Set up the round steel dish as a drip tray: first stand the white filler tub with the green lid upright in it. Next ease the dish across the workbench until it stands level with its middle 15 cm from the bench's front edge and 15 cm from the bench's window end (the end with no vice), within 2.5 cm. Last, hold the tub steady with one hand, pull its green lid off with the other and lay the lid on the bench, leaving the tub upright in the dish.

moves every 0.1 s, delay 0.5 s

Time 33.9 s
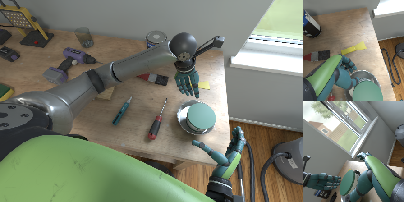C560 R551612285471506595596505529096t515465608i521628609m504629610r487629606l470624585e521607149 L542614324537576447501443418027t515474624i521432625m504432626r488431621l473429610e446600327

R498511507493500498500e520509510 L505488484511498507500t500518496i500483496m500483497r500485498l500486493e530474509
R498509506494499498500e519507508 L506489483511498507500t500517494i500484493m500483494r500484495l500485491e531467510
R498507505495499499500e517505507 L505489483511498507500t500516492i500484490m500485492r500488494l499484488e532452512
R499505503497500499500e512503505 L505489484511498507500t501514492i500485490m500487492r500486492e533442510
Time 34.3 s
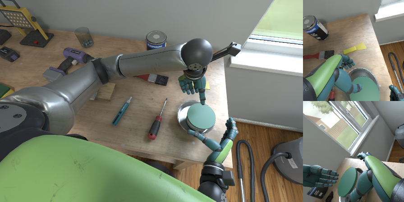C560 R549618294471514595596506529096t515465608i521628609m504629610r487629606l470624585e535618157 L543610319531587461509456410070t515496624i521410626m504410626r488410622l472409608e453593332

L505489484511498507500t499508495i500488492r500491494e535441504
L504490484510498507500t500504497i500495496r500494496e535445498
L504491486509498506500i500499499l499496497e532452493
L504491488509498506500e529459489
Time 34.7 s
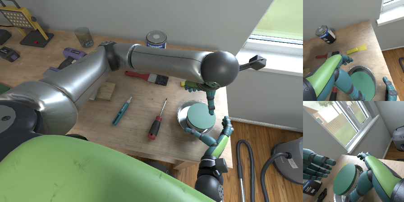C560 R548623297471524593596505529096t515465608i521628609m504629610r487629606l470624585e544622161 L545605312523595478516474405096t515518620i521391623m504388622r488389619l472392600e465580337

L503492489508499505500l499496496e526465487
L503494490506499504500l499496496e522471487
L503495492505499504500e519477487
L502496494504499503500e513485491
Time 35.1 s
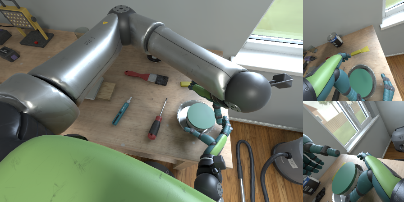C560 R548624298471526592596505528096t515465608i521628609m504629610r487629606l470624585e547623163 L547601306514599494521492403096t515528614i521377614m504378615r487378612l472387596e480556339

Ll500498498e505494496
L500500500
hold
Rt500501500r500501500l500499501
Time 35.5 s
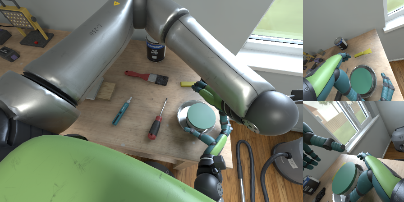C560 R548623298471526592596505528096t515465608i521628609m504629610r487629606l470624585e547623163 L548598302508600505523503403096t515529613i521378614m504378615r487377612l472384593e492540334

Rt500506505i500494505m500494505r500495505l502494506 L500502500
Rt500511509i500488509m500489509r500489509l502490510 L500505500e501495499
Rt500510508i500488509m500488509r500488509 L500508500e501497499
Rt500508505i500488508m500488508r500488509l501492507 L501509500e501507501
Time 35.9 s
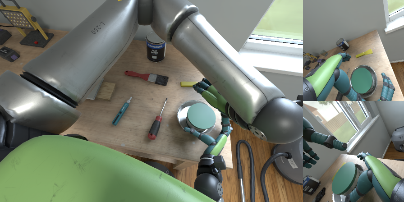C560 R548623298471526592596505528096t515465608i521628609m504629610r487629606l470624585e547623163 L548597301505600509524507403096t515529613i521378614m504378615r487377612l472382592e495536331

Rt500505502i500489507m500488507r500488507l500490508 L501510501e500512501
Rt500504502i500489506m500489506r500488506l500490507 L500510501
Rt500503502i500489504m500489503r500487503l500490506 L500510500
Rt500505503i500489502m500489501r500489501l501491505 L500511500e500513501
Rt500508504i500492501m500502500r500489500 L500511500e499517502
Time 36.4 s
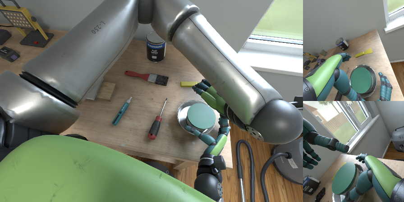C560 R548624298471526592596505528096t515474616i521618616m504619617r487620614l472615594e547623163 L548599301505600509524507403096t515529613i521378614m504378615r487377612l472382592e495535331

Rt500508504i500493501m500503500r500495500l500497502 L501510501e499517502
Rt500501501i500498501m500497501r500496500l500497502 L501510501
R500500500t500510502i500493501m500492501l500497501 L500510500
Rt501526503i500485501m500487501r500496501l500497501 L500509500
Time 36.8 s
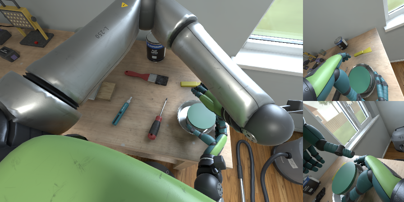C560 R548624298471526592596505528096t515481619i521605624m504606625r488605621l472603603e547623163 L549603301505600509524507403096t515529613i521378614m504378615r487377612l472382592e496539331

Rt501542502i500477500m501484501r500493501l500498501 L500508500
Rt501539500i499477499m501484500r500493500 L500508501
Rt501542501i499472497m501479499l500497501 L500506500e499510501
Rt501544501l500494502 L501503500e498510501
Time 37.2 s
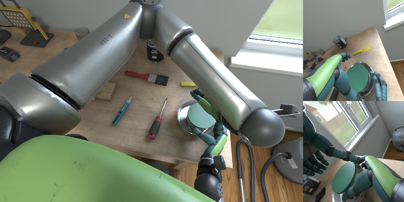C560 R548623298471526592596505528096t515487623i521595626m504606625r487596621l472597606e547623163 L549608301505600508524507403096t515529613i521378614m504378615r487377612l472382592e496546332

Rr501494500
Rt500546500m501483499
hold
hold
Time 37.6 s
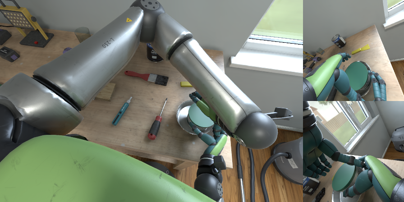C560 R548624298471526592596505528087t515494624i521591626m504601625r487592622l472594607e547623163 L549612301505600509524507403096t515529613i521378614m504378615r487377612l472382592e496548332

Rt498545500r500495500
L498503501t500495503i500506504m500505504r500506504l500505505e499498501
L496510502t500489506i500511507m500510507r500511508l500511509e499493501
L495514503t500488507i500512508m500512508r500513508l500512509e499492501
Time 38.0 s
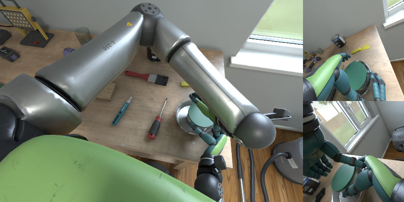C560 R548624298471526592596505528086t516493625i521589626m503598625r487590621l472589609e547623163 L549613301505600509524507403096t515529613i521378614m504378615r487377612l472382592e496551332

L496512503i500512507m500513507r500513506l500510507e499497501
L498509502i500512506m500512504r500513503l500509505
Rt496545500r501495500 L499506501t500497502i500513503m500512502r500511501l500505503
L500505500t500495503i500501500m500499500
L500505499t500491503i500498499r500506500
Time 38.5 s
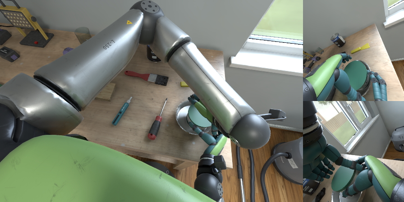C560 R548624298471526592596506528086t516493625i521589626m503598625r487589621l472588609e547623163 L548616302505600509524507403096t515522617i521385619m504384620r488385617l472391599e495549332

L501504498t500488503i500496499r500501501l500503501
L500504499t500486504i500507502m500507501r500499501l500498499
Lt501469505i500518504m500513501
L500505501t501454503i499528505m500517500r501509502
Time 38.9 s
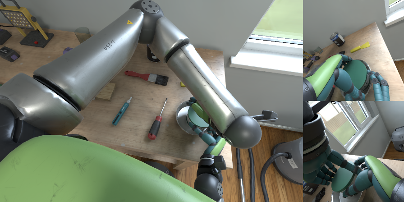C560 R548624298471526592596505528086t515493624i521589626m503598625r487589621l472588609e547623163 L547619303505599509524508403096t515515622i521395624m504397625r488400621l472401605e495549332

hold
Lt500458501i499528506m501518500r501509501l500502501
hold
Li499529506
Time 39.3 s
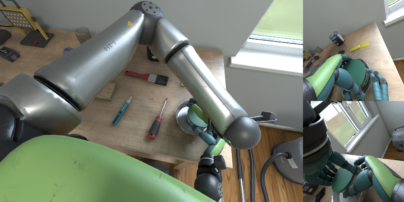C560 R548624298471526592596505528086t514492624i521588626m503598625r487589621l472588609e547623163 L547619303505600509524507403096t515513623i521391622m504395625r487398621l472402606e495550332

Rt498544501m502484500
R500501500 L500504500
R500503500 L500501499
R500504500 L500496499
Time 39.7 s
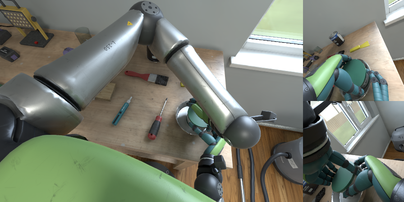C560 R548624298471526592596506528086t514493624i521588626m503598625r487589621l472588609e547623163 L547619303505600508524507403096t516506624i521393623m504398625r487400622l472401605e495550332

R500504500 L500492499e502489499
R500505500 L500491499e502485499
L500492499t498458501m501516500r502507501
L500496500
R500504501
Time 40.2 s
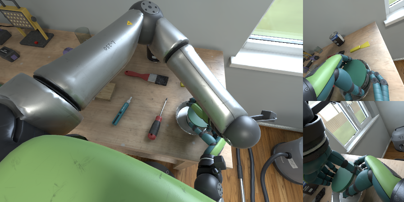C560 R548624298471526592596505528086t515492624i521588626m504597625r488589621l472588609e546623163 L547619303505599509524507403096t516507624i522393624m504399625r487401622l472402606e495549332

Rt494544501m500486500
Rt496524503i499487499m500492500r500498500 Lt500466502i497522504m501513500r501504500
R500503501t500502501i500499500m500499500r500499500 Lt500476503i497517504m501511500r501503500
R500502500t500499500i500501500m500501500r500501500l500501500 Lt500484503i497513503m501508500
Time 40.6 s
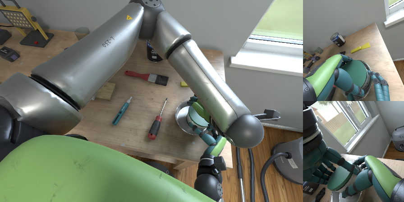C560 R548624298471525592596505529086t517492624i522588626m504596625r488588621l472588609e546623162 L547616303505599509524507403096t515507624i522394624m504399625r487401622l472402606e496546332

R500501500i500502500m500501500r500502500l500502500 Lt500488503i498511503r501505501
R500500500t500499500i500502500m500502500r500503500l500503499 Lt500490503i498509503m501506501
R500499501i500503500m500503500r500503500 Lt500490502i498507502m501504500r501503500
R500498501t499492496i500512500m500510500r500511500l500510496 L500494500t500490503r501502500
R500498500t498486492i499521495m500514497r500522497l499518491 L500481500t500491502i498507502m501504500e499482500
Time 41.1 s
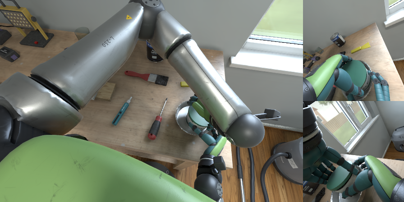C560 R548624298471526592596505528087t517490624i522588626m504597625r488588621l472588609e546623162 L547616303505600509524507403096t514507624i522394624m504399625r487401621l472402606e495546332

Rt499484490i499523491m500516493r500521495l500521488 L501476507m501503500e496471500
Rt496489493i499514492m500512493r500515495 L503481521499499502500t500491502i498505501m501502500e490473504
R500499500t499497497i500510493r500510494 L505491536499497503500e484485507
Rt500502501i500505495r500506496l500505496 L506502547499496503500t500493502e483496509
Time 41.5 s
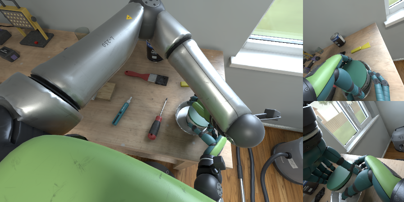C560 R548624298471526592596505528092t517488623i522590626m504599625r488591621l473590609e546623163 L547616303505600509524507403096t514512623i521394624m504399625r487402622l472402606e495546332

R500500500l499504496 L507509550499497504500i499505502e485502508
L507511551499497504500e489505506
R501497498502500501500t500501500 L507512552499496504500e492506505
R502491495505500502500 L507512552499496504500m500502500e495507503
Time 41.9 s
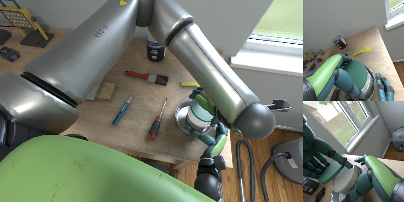C560 R548624298471526592596505528096t515472614i521614621m504616619r488614617l472611598e546623163 L548608307504600508524507403096t515511623i521395624m504400625r488402621l472402606e493536333

R504483491509500502500 L507512552499497504500i499505501r501501500
R507475487512501503500 L507511552499497503500t501492502
R516474489512501504500e495491487 L507511551499496503500
R530477497508500503500e524499497 L507511547500497503500
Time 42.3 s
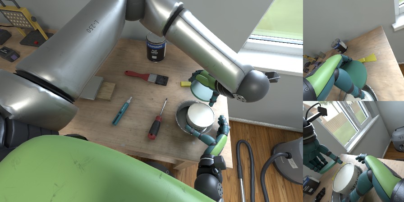C560 R548623298471526592596505528096t515474615i521619616m504619618r488620613l472614595e546623163 L550611328498600506529507404096t514512623i521394624m504400625r488402621l472402606e487536336

R540483504504500501500e544504505 L508511543500497503500
R540487506e549503509 L506511540500497503500
R536490507e545500509 L505513533500498502500
R530492506e537498508 L504518522500499501500
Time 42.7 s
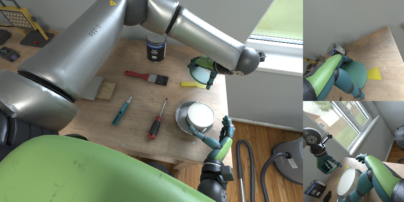C560 R550616294471514595596505529096t515475615i521619616m504619618r488620613l472614595e542619157 L553616351491600503533506406096t514513623i521395624m504400625r488403621l472402606e486540337

R522494504e526497505 L503521512e509521494
R511497502e511499503 L501521505e504523496
Re502500501 L500518501e501521497
L500515499500500500500i499503501m501500501r499500500e501516497
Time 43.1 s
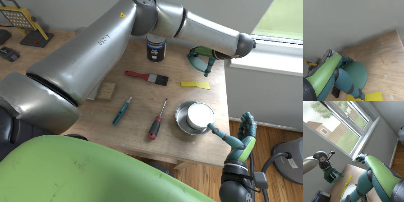C560 R565608294471506596596505529096t515475615i521619616m504619618r488620613l472614595e558619158 L555620370486599501538506408096t515513622i521396625m504401625r488403621l472402606e491546334

L501510499e501511498
L501504500501500500500
hold
hold
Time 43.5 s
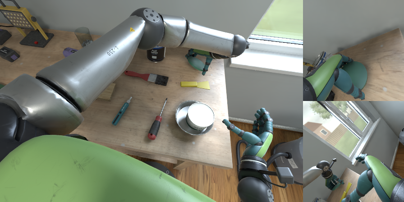C560 R575605296471506596596505529096t515475615i521619616m504619618r488620613l472614595e569619160 L556628377485599501539507408096t515513622i521396625m504401625r488403621l472402606e495554332

Lt501496502i500502501
L500500500t500499500i500501500m500501500
Lt500501500i500499500m500499500r500499500l500499500
Lt500501500i500499500m500498500r500498500l500498499
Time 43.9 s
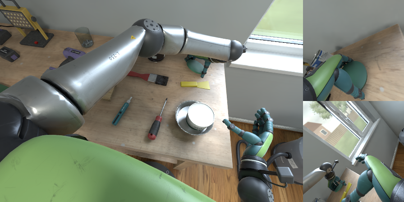C560 R575606296471506596596505528096t515475615i521619616m504619618r488620613l472614595e569619161 L556633377485599501539507408096t515513623i520395625m504400626r487403621l472402606e495559331

Lt500502499i500497499m500497500r500497500l500498499
L500498500t500502499i500498499m500497500r500497500l500497498
L499488500t501507496i500489494m500492497r500489498l499490494
L499475500t501508495i500490494m500490495r500485495l500491494
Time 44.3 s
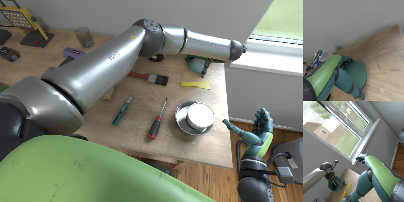C560 R575606296471506596596505528096t515475615i521619616m504619618r488620613l472614595e569619161 L556633377485599501539507408096t514513622i521395624m504400626r487402621l472402606e495559331

L495462499t501504497i500493495m500491495r500488496l500491494
L490454499i501498498
L485454499l500496497e479469512
L482458498t500499501e478470511
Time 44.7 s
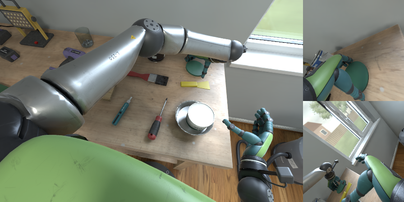C560 R575606296471506596596505528096t515475615i521619616m504619618r488620613l472614595e569619161 L556632377484599501539507408096t514516621i521394624m504396626r487399621l472400605e495559331

L482464497l499496497e479476509
L486472498e483482506
L492484499l499496497
hold
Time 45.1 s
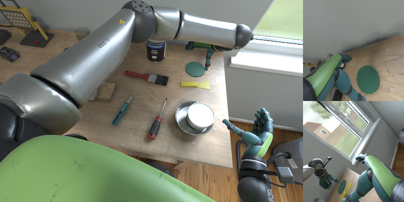C560 R575606296471506596596505528096t515475615i521619616m504619618r488620613l472614595e569619160 L553615376485599502539507408096t515521618i521387620m504386621r487385617l473393600e490551335

L500500500l499496497
hold
hold
Ll500499499
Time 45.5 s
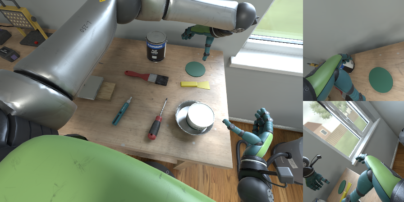C560 R575606296471506596596505528096t515475615i521619616m504619618r488620613l472614595e569619161 L547601375485599502539507408096t515520619i521387620m504386621r487385617l473392599e481540339

hold
hold
hold
Ll499497498
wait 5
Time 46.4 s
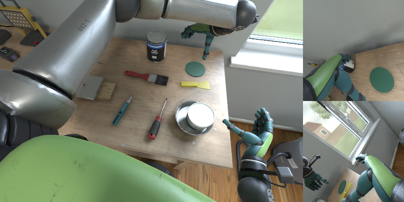C560 R575606296471506596596505528096t515475615i521619616m504619618r488620613l472615594e569619161 L546600375485599501539507408096t515520619i521387620m504386621r487385617l473391599e480539339

hold
hold
hold
hold
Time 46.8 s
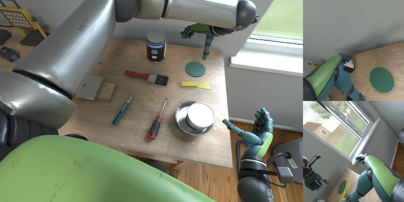C560 R575606296471506596596505528096t515475615i521619616m504619618r488620613l472615594e569619161 L546600375485599501539507408096t515520619i521387620m504386621r487385617l472388597e480539339

hold
hold
hold
hold
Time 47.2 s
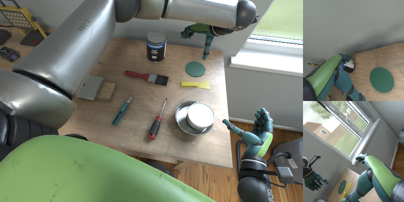C560 R575606296471506596596505528096t515475615i521619616m504619618r488620613l472615594e569619161 L546600375485599501539507408096t515520619i521387620m504386621r487385617l472388597e480539339

done
